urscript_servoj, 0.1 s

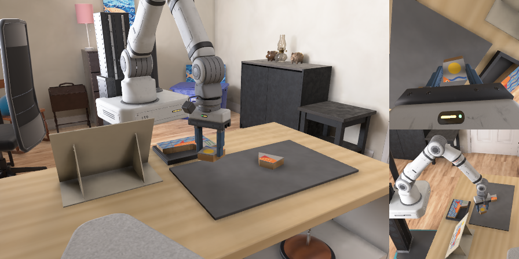R joints 7 38 104 0 37 64, 592 -67 857, 1 0 -100, -95 -32 -1, 56. Torso joints 490. Base. Camera 1161 -562 1179, -75 58 -33, 62 78 -3
servoj([0.1262, 0.6687, 1.8167, 0.0039, 0.6451, 1.1205])
rq_move(126)
set_torso([0.490])
set_base([0.000, 0.000, 0.0000])

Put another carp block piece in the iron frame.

servoj([0.1548, 0.5785, 2.0046, 0.0000, 0.5556, 0.7373])
rq_move(136)
set_base([0.000, 0.000, 0.0001])
